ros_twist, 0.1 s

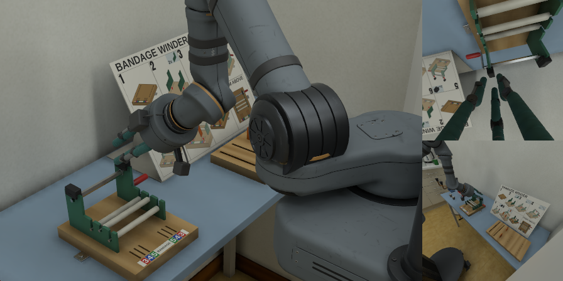R 607 23 151, 77 0 -64, -32 86 -39, 30. Base. Camera -183 723 766, 54 -68 -49, -78 -62 0

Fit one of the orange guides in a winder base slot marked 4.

twist: {linear: {x: -0.004, y: -0.001, z: 0.031}, angular: {x: 0.00, y: 0.00, z: 0.00}}
gripper: {position: 0.030}
cmd_vel: {linear: {x: 0.000, y: 0.000}, angular: {z: 0.00}}
